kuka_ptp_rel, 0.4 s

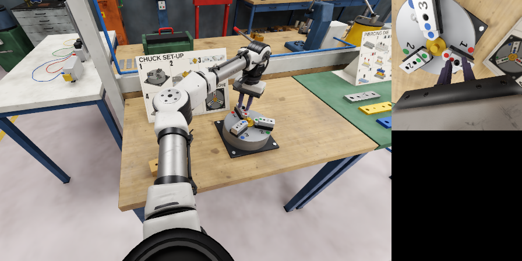R joints 2 95 85 65 -92 -97 161, 768 -362 122, 0 0 -100, 75 67 0, 24. Torso joints 635. Base. Head -14 46. Camera 248 -19 577, 68 -17 -72, -24 -97 0

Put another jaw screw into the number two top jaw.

PTP_REL {A1 -5.14, A2 2.13, A3 -0.62, A4 7.36, A5 -1.68, A6 0.71, A7 -7.29}
